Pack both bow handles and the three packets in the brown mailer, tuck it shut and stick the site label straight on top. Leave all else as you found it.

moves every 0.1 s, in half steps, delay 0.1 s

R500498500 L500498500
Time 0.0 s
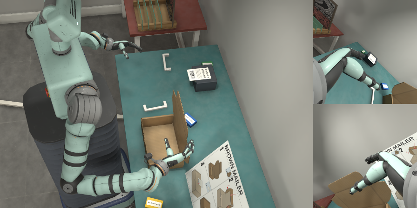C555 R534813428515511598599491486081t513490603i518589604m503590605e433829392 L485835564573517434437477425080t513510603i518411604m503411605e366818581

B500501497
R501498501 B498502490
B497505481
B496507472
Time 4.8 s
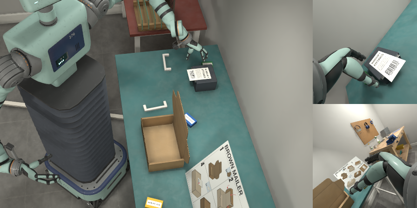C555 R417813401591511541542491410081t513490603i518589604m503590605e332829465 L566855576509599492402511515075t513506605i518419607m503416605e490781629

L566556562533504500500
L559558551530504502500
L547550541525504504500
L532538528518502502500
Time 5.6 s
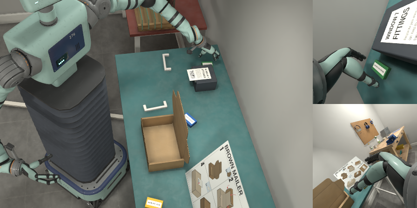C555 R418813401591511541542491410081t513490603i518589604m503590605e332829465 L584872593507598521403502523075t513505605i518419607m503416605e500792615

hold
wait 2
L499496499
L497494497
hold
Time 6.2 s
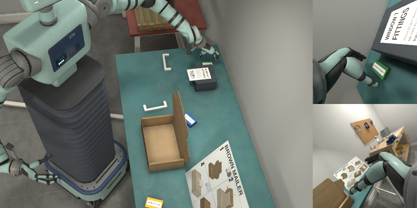C555 R417813401591511541542491410081t513490603i518589604m503590605e332829465 L584872593507598521403502522075t513505605i518419607m503416605e500792615

hold
hold
L499506501500488500500
L499516501500474500500
L500522500500468500500
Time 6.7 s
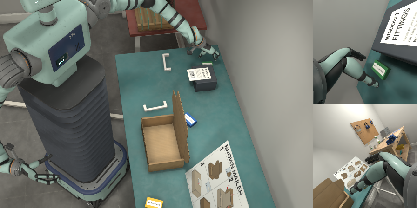C555 R417813401591511541542491410081t513490603i518589604m503590605e332829465 L584873593506598521401502516076t513505605i518418607m503416605e500795613

L500522500500468500500
L497530500500476500500
L500536500501486499500
L500536500501494499500
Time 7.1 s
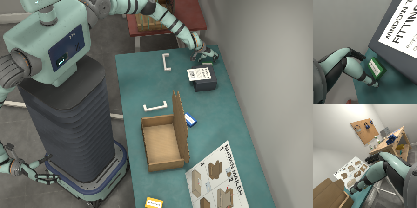C555 R417813400591511541542491410081t513490603i518589604m503590605e332829465 L583879593501598522400502497076t513506605i518418606m503416605e500800609

L497532500
L497518500
L499504499
L500498500
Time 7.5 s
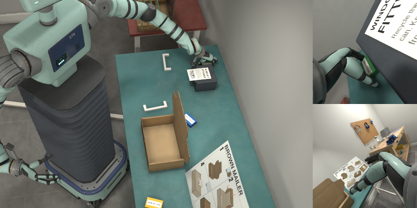C555 R417813400591511541542491410081t513490603i518589604m503590605e332829465 L583886593501598522400502494076t513506605i518418606m503416605e500805604

Li500498499
Lt500498500m500503500
Lt500492500i500503499m500508500
Lt500489500i500506499m500512500
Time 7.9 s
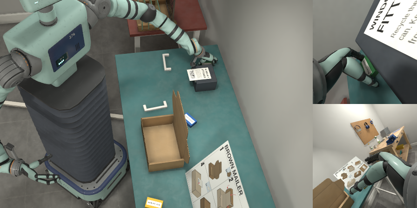C555 R417813400591511541542491410081t513490603i518589604m503590605e332829465 L584886593501598522400502494071t513503605i518419607m503419605e501805604

Lt500490500m500512500
Lt500491500i500507499m500505500
Lt500501500i500498500m500500499
Lt500494500i500501500m500502500
